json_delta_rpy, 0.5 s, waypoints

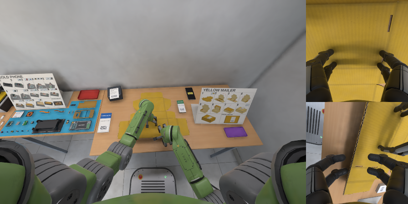R 371 -76 60, 29 11 -95, 89 33 31, 47, tips 18 -32 131, 18 32 131, -18 32 131, -18 -30 131. L 486 40 16, 2 0 -100, -1 100 0, 111, tips 18 62 146, 18 -64 146, -18 -62 147, -18 63 147. Base. Head 0 55. Camera 99 -1 859, 58 0 -82, 0 -100 0

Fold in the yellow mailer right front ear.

{"right": {"position": {"x": -25.0, "y": -55.0, "z": 15.0}, "rotation": {"roll": -3.8, "pitch": 3.5, "yaw": -1.6}, "thumb": {"thumb_x": -0.1, "thumb_y": 0.2, "thumb_z": -0.2}, "index": {"index_x": 0.0, "index_y": -0.7, "index_z": -0.2}, "middle": {"middle_x": 0.0, "middle_y": 0.8, "middle_z": -0.4}, "ring": {"ring_x": 0.0, "ring_y": -2.1, "ring_z": 0.6}}, "left": {"position": {"x": -4.8, "y": 2.9, "z": -13.9}, "rotation": {"roll": 0.3, "pitch": 1.0, "yaw": -0.1}, "grip": 0.76, "thumb": {"thumb_x": -0.3, "thumb_y": 1.0, "thumb_z": 0.1}, "index": {"index_x": 0.0, "index_y": 13.2, "index_z": 2.0}, "middle": {"middle_x": 0.0, "middle_y": 0.1, "middle_z": 0.7}, "ring": {"ring_x": 0.0, "ring_y": -11.0, "ring_z": 2.0}}, "base": {"forward": -0.2, "left": -0.2, "turn_left": 0.0}}
